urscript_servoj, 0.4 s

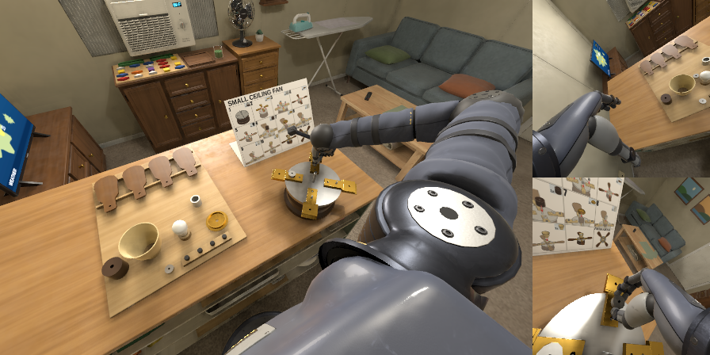R joints 83 87 -114 108 -142 67 -70, 411 -556 146, 1 0 -100, 38 -92 0, 20, tips 16 28 124, 24 63 126, 6 63 125, -10 43 56, -22 42 51. L joints 67 94 -38 138 86 -82 46, 380 331 432, 0 0 -100, -100 0 0, 96, tips 15 12 123, 21 -106 124, 4 -106 125, -13 -107 122, -28 -104 102. Torso joints 866. Base. Head -40 50. Camera 109 -49 715, 49 -41 -77, -64 -77 0
servoj([1.4492, 1.5251, -1.9930, 1.8839, -2.4761, 1.1760, -1.2274]) # right
rq_move(203) # right
set_thumb([0.016, 0.028, 0.124]) # right
set_index([0.024, 0.063, 0.126]) # right
set_middle([0.006, 0.063, 0.125]) # right
set_ring([-0.010, 0.043, 0.056]) # right
set_little([-0.022, 0.042, 0.051]) # right
servoj([1.1618, 1.6341, -0.6630, 2.4117, 1.4985, -1.4327, 0.8106]) # left
rq_move(0) # left
set_thumb([0.015, 0.012, 0.123]) # left
set_index([0.021, -0.106, 0.124]) # left
set_middle([0.004, -0.106, 0.125]) # left
set_ring([-0.013, -0.107, 0.122]) # left
set_little([-0.028, -0.104, 0.102]) # left
set_torso([0.866])
set_base([0.000, 0.000, 0.0000])
set_head([-0.6954, 0.8805])

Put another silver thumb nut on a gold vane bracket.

servoj([1.4406, 1.5160, -1.9957, 1.8781, -2.4783, 1.1781, -1.2054]) # right
rq_move(242) # right
set_thumb([0.016, 0.042, 0.120]) # right
set_index([0.023, 0.055, 0.123]) # right
set_middle([0.006, 0.057, 0.123]) # right
set_little([-0.021, 0.042, 0.051]) # right
servoj([1.1618, 1.6356, -0.6632, 2.4121, 1.4992, -1.4315, 0.8101]) # left
set_base([0.000, 0.000, -0.0004])
set_head([-0.6943, 0.8799])
